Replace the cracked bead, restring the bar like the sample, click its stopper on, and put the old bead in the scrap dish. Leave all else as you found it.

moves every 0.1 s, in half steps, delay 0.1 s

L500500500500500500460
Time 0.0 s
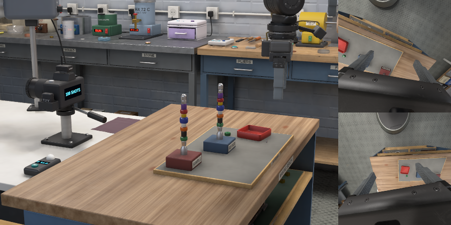C514 R617533658500600500475500403110e684449683 L567572575500600500475500403110e609489531

L499500503501514504460
L495498508503536507460
L491496516504554511460
L486496525505566513473
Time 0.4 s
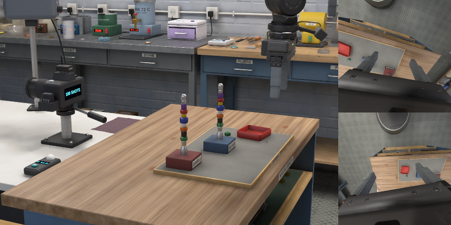C514 R617533658500600500475500403110e684449683 L566571577496600502454500411073e609488530

L483496532505574518500
L477496541502582521500e497504499
L476494548499588524500e497502508
L471494554496592527500e499496513
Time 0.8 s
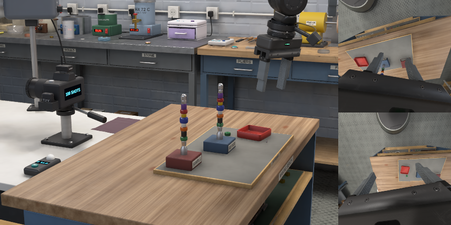C514 R617533658500600500475500403110e684449683 L561570585485598510413491452060e609488530

L470494556493596531500e494504513
L469492559490600534500
L466492562487602537500
L466492562484600541500
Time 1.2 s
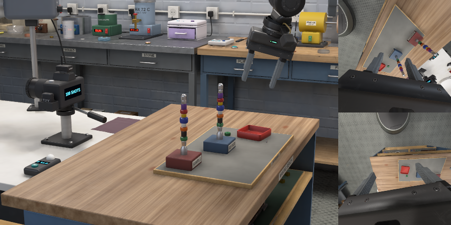C514 R617533658500600500475500403110e684449683 L554569598471594519408468522060e608488535

L466492562478596543500
L469490563475596546500e494504528
L470490561473592547500
L471492558469588548500e492508524
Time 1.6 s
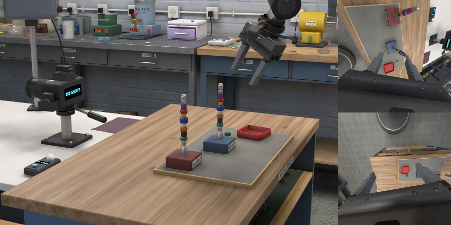C514 R617533658500600500475500403110e684449683 L548567611458587528459455579060e607489540

L471492552469580546500e491512521
L473492547469574546500e486520514
L477492541468568545500e490516513
L481494535469562542500e492514507
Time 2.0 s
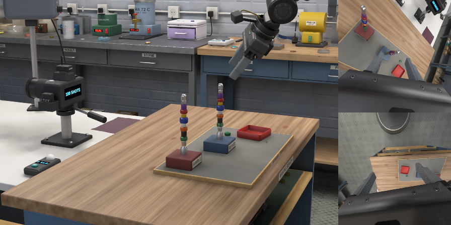C514 R617533658500600500475500403110e684449683 L542565621447578534521473594060e605491545

L487496527472552539500e493514503
L492494518473544536500
L497496510482530524500
hold
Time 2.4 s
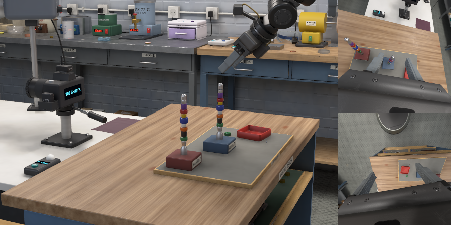C514 R617533658500600500475500403110e684449683 L540565625441571538554499584060e604493546

L500500500499504503500
hold
hold
L498502501500500500468
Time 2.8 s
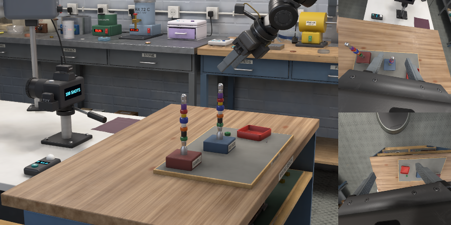C514 R617533658500600500475500403110e684449683 L540565625441571539555500583060e604493545

L491512505
L485524510502498499500
L480536514e482538514
L478542515500500500500e479548512
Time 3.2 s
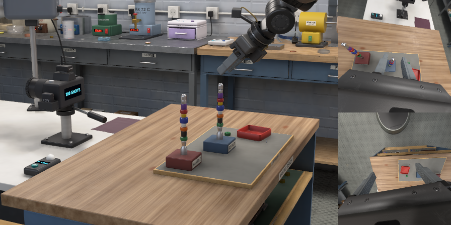C514 R617533658500600500475500403110e684449683 L537569627441571539555499584028e602497547

L482544509e482544509
L491534504500500500500
L498522501
L502512499
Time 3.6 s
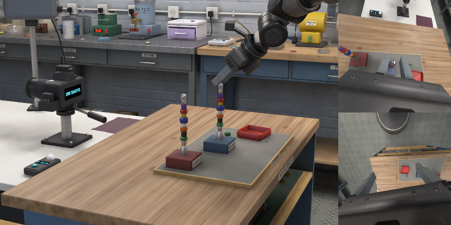C514 R617533658500600500475500403110e684449683 L534577628441571539555500584028e599504549

L502506499
L500502500
hold
L500500500500500500472
hold
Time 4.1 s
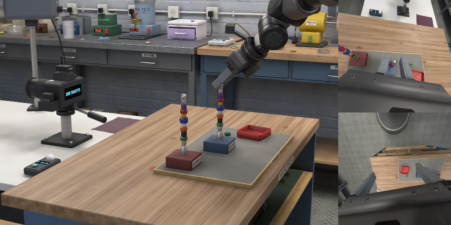C514 R617533658500600500475500403110e684449683 L534578628441571539555500584028e599504549

hold
hold
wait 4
L500494500
L500488500
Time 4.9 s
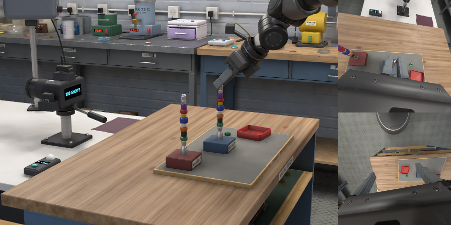C514 R617533658500600500475500403110e684449683 L535578629441571539555500584013e599504549

L500482500
L502482499
L502488499
hold
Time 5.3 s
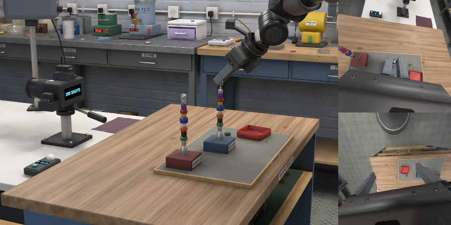C514 R617533658500600500475500403110e684449683 L535574628441571539555500584013e600503549

hold
hold
L497486493
L491476482
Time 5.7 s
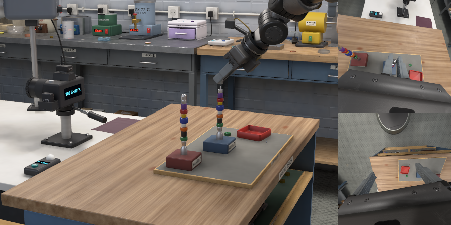C514 R617533658500600500475500403110e684449683 L534573628441571539555500584013e600502548

L480488460
L473518446
L475556452
L483582466
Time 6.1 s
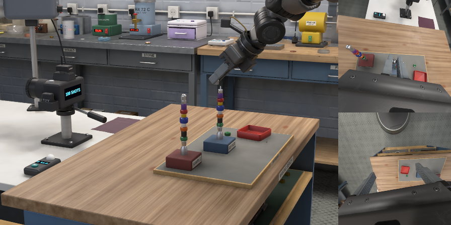C514 R617533658500600500475500403110e684449683 L530576619441571539555500584013e599505541

L487596477
L490598480e482574486
L492600479e484576487
L492600479
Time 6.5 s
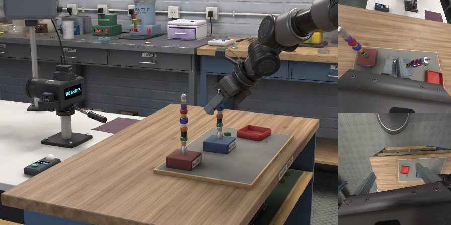C514 R617533658500600500475500403110e684449683 L527597614441571539555500584013e596520538

L493600481
L493592488
L497576493
L499552498e499552496
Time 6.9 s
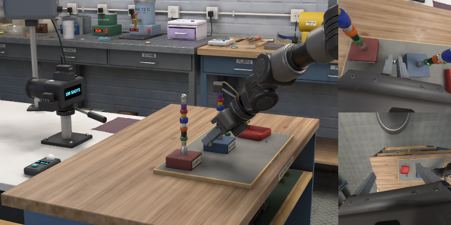C514 R617533658500600500475500403110e684449683 L526616611441571539555500584013e594533538

L502530499
L502516499500500500513
L500506500
hold
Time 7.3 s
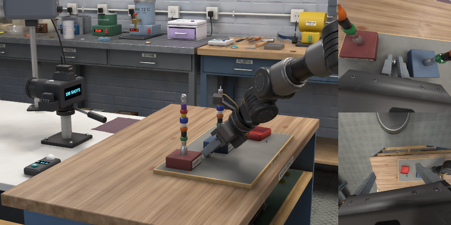C514 R617533658500600500475500403110e684450683 L526621611441571539555500584026e594539538

hold
hold
hold
L503472501
L506442504
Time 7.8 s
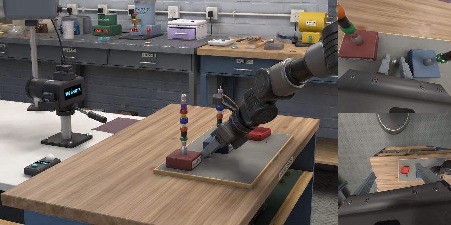C514 R617533658500600500475500403110e684450683 L526619611441571539555500584026e594537538

L517416511
L532404522
L543396528
L546400531
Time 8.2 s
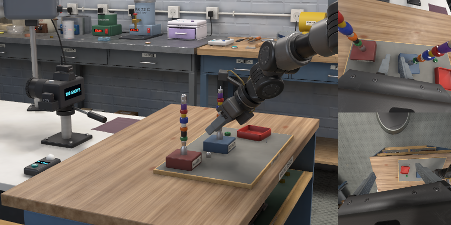C514 R617533658500600500475500403110e684450683 L532600615441571539555500584026e595525535

L547400533e511424513
L545406534
L531422535
L513450534
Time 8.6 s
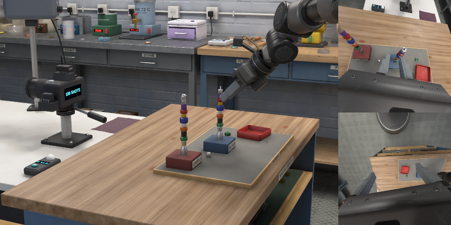C514 R617533658500600500475500403110e684449683 L540581622441571539555500584026e598511538

L484482532
L467506530
L467514521
L481508512
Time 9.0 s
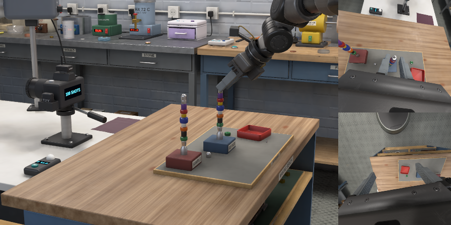C514 R617533658500600500475500403110e684449683 L535580628441571539555500584026e597512545

L493502505
hold
hold
hold
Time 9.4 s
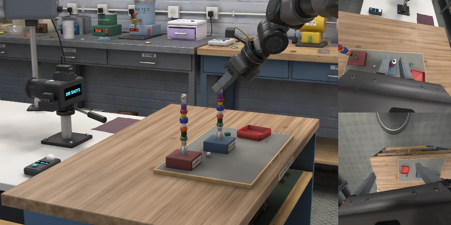C514 R617533658500600500475500403110e684449683 L535580628441571539555500584026e597512546

L500500500500500500481
L500500500
hold
hold
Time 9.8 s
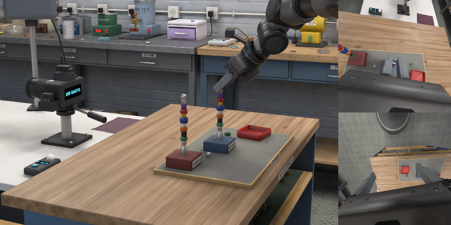C514 R617533658500600500475500403110e684449683 L535580628441571539555500584012e597512546

hold
hold
L500478500
L501456497
L497448482
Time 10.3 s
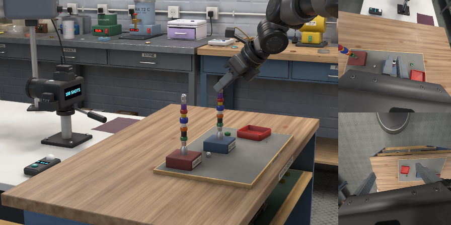C514 R617533658500600500475500403110e684449683 L534577628441571539555500584012e597510546

L492464462
L485500444e505498453
L480538433e501520446
L482568436501500502500e497540448
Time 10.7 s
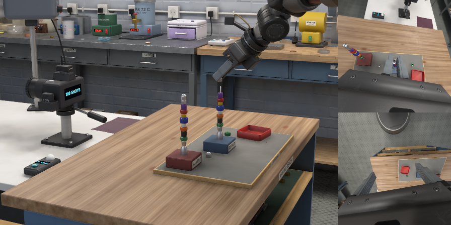C514 R618533658500600500475500403110e684449683 L533573620441571539555500584012e598509537

L486584447
L488592453
L488590453
L488592453
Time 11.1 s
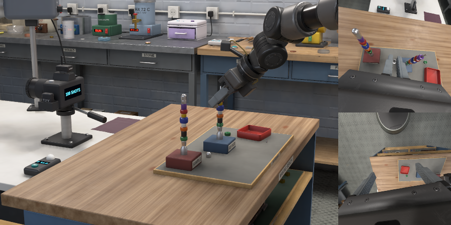C514 R617533658500600500475500403110e684449683 L529591608441571539555500584012e597521529

L488592453500500500500
L489592461e499554485
L492590469
L497570486
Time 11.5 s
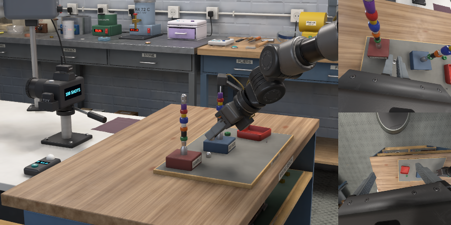C514 R617533657500600500475500403110e684450683 L527611599441571539555500584012e597533525

L500552494
L500530500
L500516500500500500513
hold
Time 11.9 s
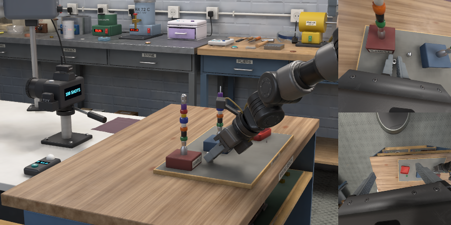C514 R617533658500600500475500403110e684450683 L526620598441571539555500584012e597538526

L503502501
hold
L500500500
hold
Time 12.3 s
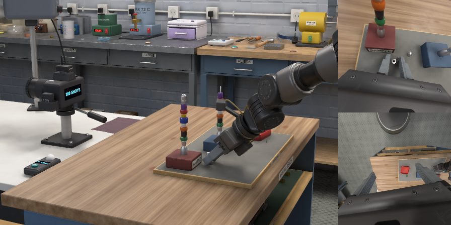C514 R617533658500600500475500403110e684450683 L527621598441571539555500584025e597539526

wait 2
L503472503
L505442509500500500503
L516418526
L531410546e498436518
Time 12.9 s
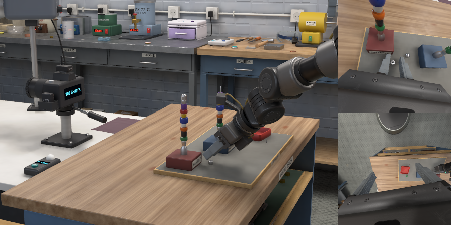C514 R617533658500600500475500403110e684450683 L527613599441571539555500584028e597532525

L540408560
L543410567
L545416566
L543416567
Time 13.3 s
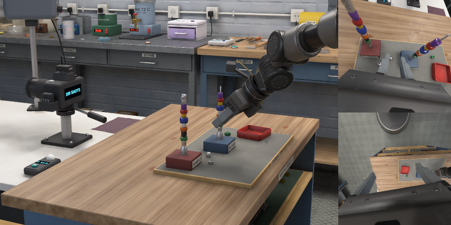C514 R617533658500600500475500403110e684449683 L536595612441571539555500583028e597519531

L529432559
L513452555
L486482546e497486548
L465506537e494504545
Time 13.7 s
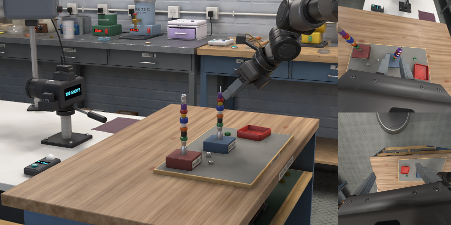C514 R617533658500600500475500403110e684449683 L541582624441571539555500583028e597512541

L466514522
L481510512
L493502505
hold
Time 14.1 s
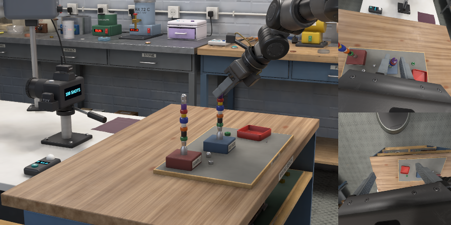C514 R617533658500600500475500403110e684449683 L535584628441571539555500584028e596514546

hold
L502500499500500500479
hold
hold
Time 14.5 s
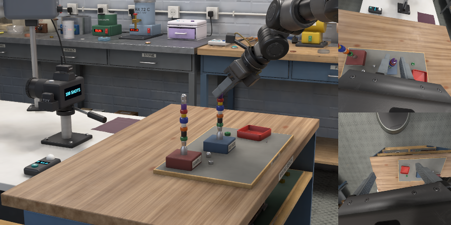C514 R617533658500600500475500403110e684449683 L535584628441571539555500584027e596514546

hold
hold
hold
hold
hold
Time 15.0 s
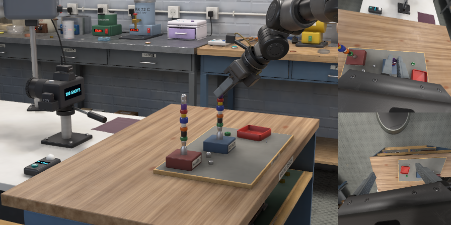C514 R617533658500600500475500403110e684449683 L535584628441571539555500584013e596514546

L500488500
L500472500
L500454500
L501446497
L498450477
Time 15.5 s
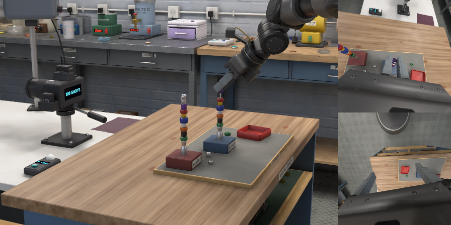C514 R617533658500600500475500403110e684449683 L535577628441571539555500583013e597510545

L496468456
L493508443
L492552441
L494588451e493548460
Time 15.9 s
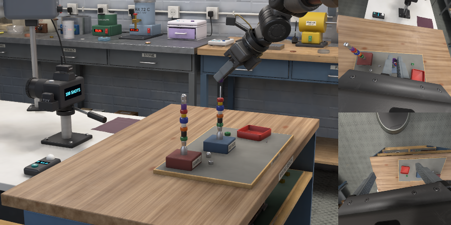C514 R617533658500600500475500403110e684449683 L534574619441571539555500584013e598511536

L495604464e491560471
L497608469e491564478
L497610469
L497608471
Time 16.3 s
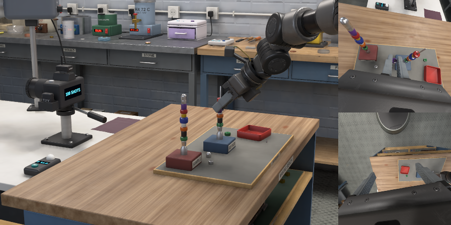C514 R617533658500600500475500403110e684449683 L533596611441571539555500584013e596524531

L499608475
L500592483
L500566494
L500540500
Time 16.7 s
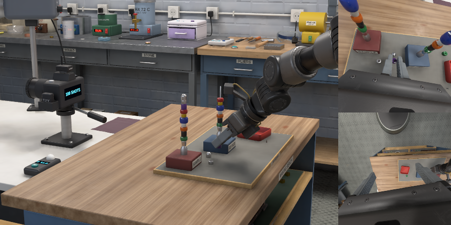C514 R617533657500600500475500403110e684449683 L532617607441571539555500584013e596537530

L501520502501500502513
L503508501
L502502499
hold
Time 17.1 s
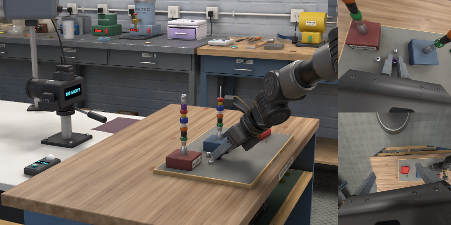C514 R617533658500600500475500403110e684449683 L532621607441570539555500584026e596539530

hold
hold
L501476502e498478501
L503450503500500500507e498458501
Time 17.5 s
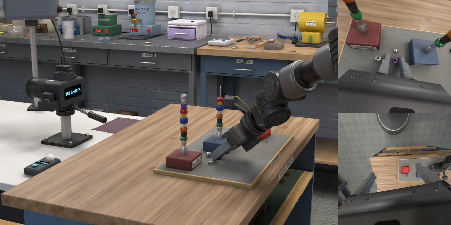C514 R617533658500600500475500403110e684449683 L532620607441570539555500584026e596538530

L511424517e501448502
L520414529e501444508
L527406541
L531408548
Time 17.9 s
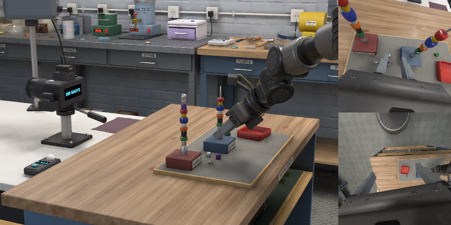C514 R617533658500600500475500403110e684449683 L536602612440570539555500584033e596526531

L532414550
L527420548
L511442545
L492468540
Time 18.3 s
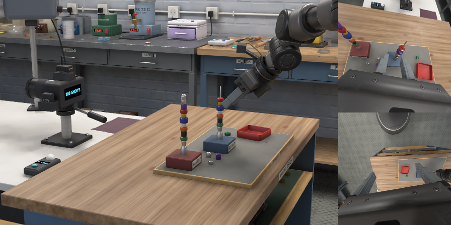C514 R617533658500600500475500403110e683449683 L541586622441570539555500583033e596516538

L474494533
L466508528
L472512517e497504527
L486508508e498500518
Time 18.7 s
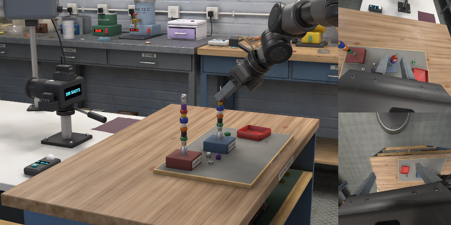C514 R617533658500600500475500403110e684449683 L535587628441571539555500584033e596516545

Le500500504
L500500500
L500500500
R500500500 L500500500500500500475
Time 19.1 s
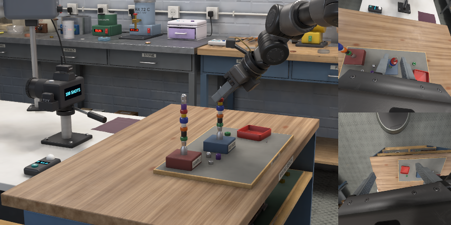C514 R617533658500600500475500403110e684449683 L535587628441570539555500584033e596516546

hold
hold
hold
hold
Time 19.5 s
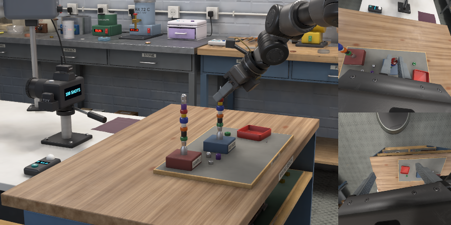C514 R617533658500600500475500403110e684449683 L535587628441570539555500584018e595516546

hold
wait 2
L501484502
L501464502
L500442500
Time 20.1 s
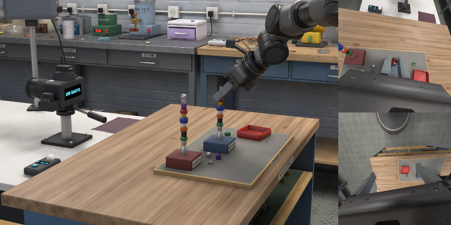C514 R617533658500600500475500403110e684449683 L535585628441570539555500584017e596514546

L501432497
L501440480
L499462460
L496500439
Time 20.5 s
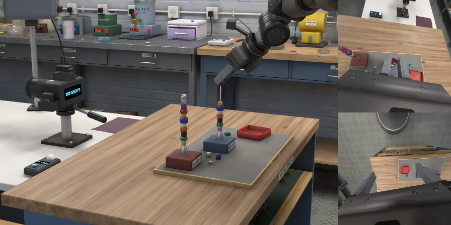C514 R617533658500600500475500403110e684449683 L535572626441570539555500584017e598508541

L495540427
L494568429
L496584439
L499590447e500552455
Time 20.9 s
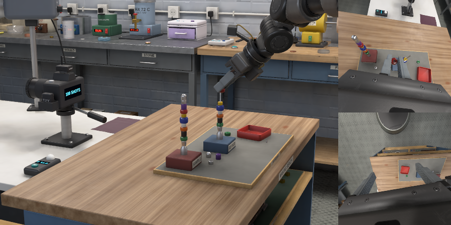C514 R617533657500600500475500403110e684449683 L534581612441570539555500584017e598516529

L499588447e503546458
L501588446e502554461
L499590447e505558462
L498592451
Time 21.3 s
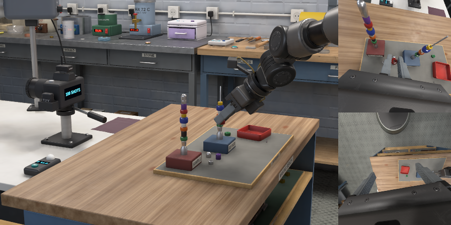C514 R617533658500600500475500403110e684449683 L534600601441571539555500584017e599527521

L498590462500500500500
L500574478
L499552492
L502532499
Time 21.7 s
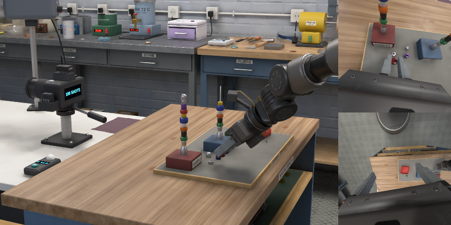C514 R617533657500600500475500403110e684449683 L533618594441571539555500584017e599537518

L501518502500500500514
hold
hold
hold
